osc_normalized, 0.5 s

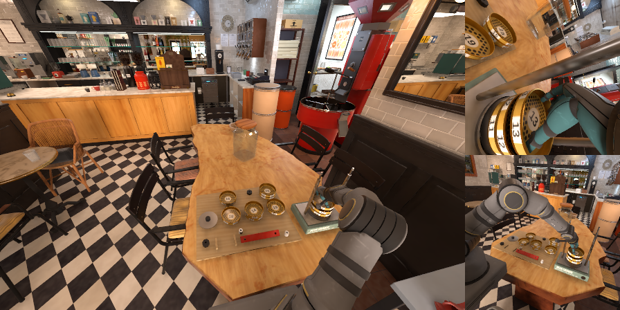R 468 -411 148, 4 -32 -95, 99 -14 8, 52, tips 5 -7 103, 16 78 106, 5 37 62. Base. Camera 27 140 788, 81 -16 -56, -20 -98 0

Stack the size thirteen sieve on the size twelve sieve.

[-0.002, -0.004, -0.053, 0.000, 0.000, 0.000, -1.00, 0.000, 0.000, 0.000, 0.000, 0.000, 0.000, 0.000, 0.000, 0.000, 0.000, 0.000, 0.000]
